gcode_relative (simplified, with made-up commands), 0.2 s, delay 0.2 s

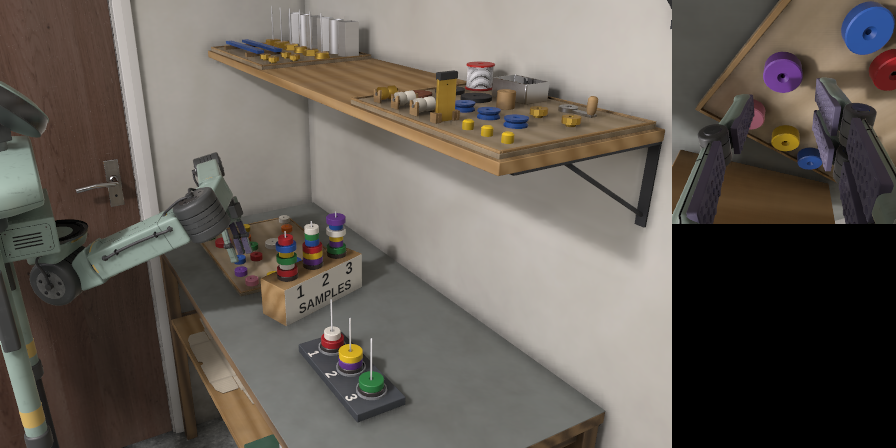R 667 117 76, 18 -21 -96, 74 67 -1, 46. Base. Camera 206 -1404 822, 41 82 -39, 89 -45 -2

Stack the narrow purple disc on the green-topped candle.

G91 G1 X0.4 Y0.1 Z-13.8
